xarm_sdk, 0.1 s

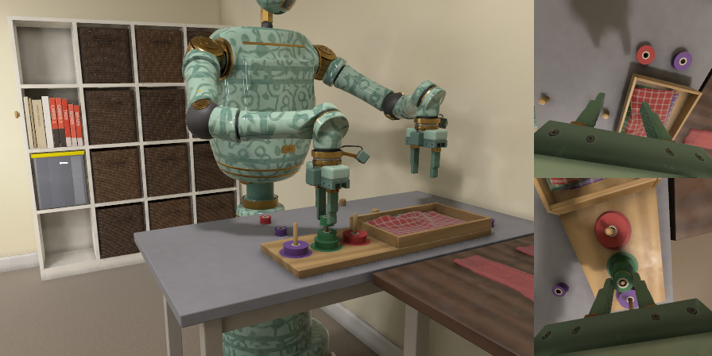R 525 -231 871, 1 -1 -100, 97 -26 1, 33. L 517 187 919, -1 0 -100, 97 -24 0, 62. Base. Camera 1181 -948 1155, -75 63 -20, 64 77 -2
right.set_servo_cartesian([525.5, -231.0, 871.3, 179.6, 0.5, 75.0])
right.set_gripper_position(255)
left.set_servo_cartesian([516.8, 186.8, 918.6, -179.8, 0.3, 76.0])
left.set_gripper_position(478)
base.move(0.0, 0.0, 0.0)

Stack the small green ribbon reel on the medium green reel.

right.set_servo_cartesian([524.5, -230.9, 865.8, 179.5, 0.5, 75.0])
right.set_gripper_position(212)
left.set_servo_cartesian([516.9, 186.8, 918.5, -179.7, 0.4, 76.0])
